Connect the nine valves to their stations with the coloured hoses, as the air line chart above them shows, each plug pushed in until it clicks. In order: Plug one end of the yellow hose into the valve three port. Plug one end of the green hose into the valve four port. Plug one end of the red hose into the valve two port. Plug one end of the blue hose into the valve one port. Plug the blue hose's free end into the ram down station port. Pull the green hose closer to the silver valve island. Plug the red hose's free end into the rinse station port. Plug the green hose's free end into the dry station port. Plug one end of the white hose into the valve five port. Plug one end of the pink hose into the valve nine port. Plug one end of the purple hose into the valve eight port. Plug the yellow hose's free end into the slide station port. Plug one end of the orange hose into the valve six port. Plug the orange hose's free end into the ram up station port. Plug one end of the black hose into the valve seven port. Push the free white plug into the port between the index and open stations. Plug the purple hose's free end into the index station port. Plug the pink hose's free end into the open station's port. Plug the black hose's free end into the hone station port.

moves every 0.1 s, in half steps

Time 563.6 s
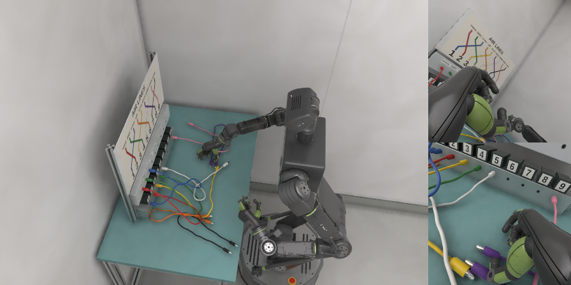C550 R482937578484592464401487509033t515514609i515580611m507543574r490540566l478539560e584900624 L531875483510490599587549496017t517475606i517431608m506456575r490460566l479461559e620894435

R503508495
R501504496t499498501
R493504497
R484506499
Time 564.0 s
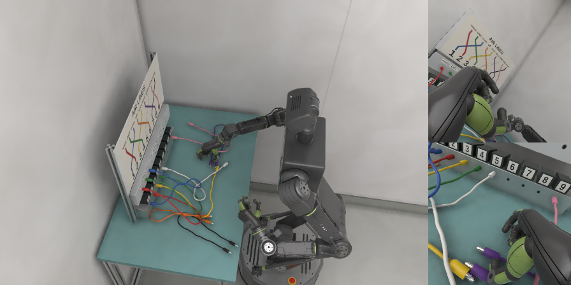C550 R482937577484592464401487509035t515512610i515580611m507543574r490540566l478539560e583901624 L531875483510490599587549496017t517475606i517431608m506456575r490460566l479461559e620894435

R474508501
R468506502
R468496502t500501500
R476484503
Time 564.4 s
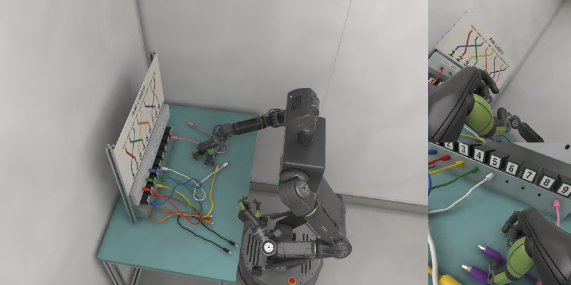C550 R475936578484592464401487510035t515512610i515580611m507543574r490540566l478539560e578901622 L531875482510490599587549496017t517475606i517431608m506456575r490460566l479461559e620894435

R488472502499500496500t500502500
R503464504498500488500
R507468507494500477500
R507478507490500467500
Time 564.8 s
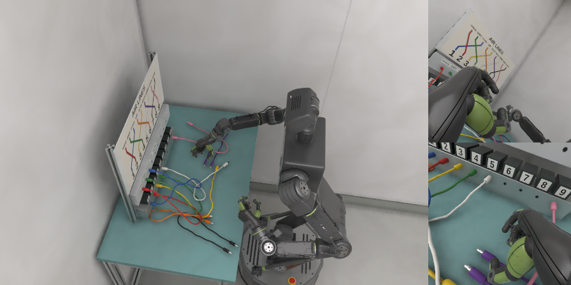C550 R476930579495592461401499510033t515513610i515580611m507543574r490540566l478539560e574898624 L531875482510490599587549496017t517475606i517431608m506456575r490460566l479461559e620894435

R508486509489500461500
R506490509491500461500
R506492509491500465500
R505492507492502471500
